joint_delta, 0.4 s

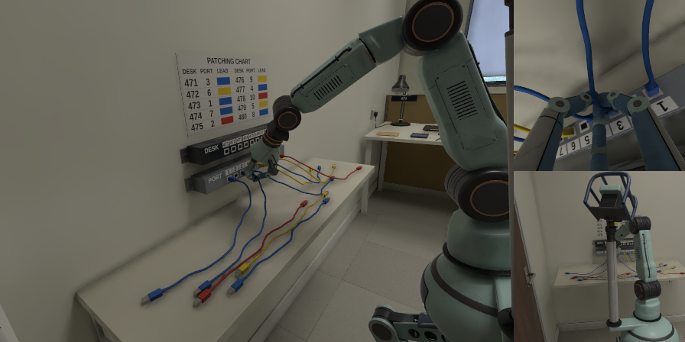R joints -16 6 108 -32 25 17, 542 102 115, 55 -4 -83, 77 40 49, 0, tips 0 -10 148, 5 1 142, -7 4 146. Torso joints 125. Base. Camera 43 728 413, 57 -75 -33, -80 -59 -6

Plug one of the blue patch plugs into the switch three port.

R501507490506499492523t500502499i515511504m492522505 B500500500
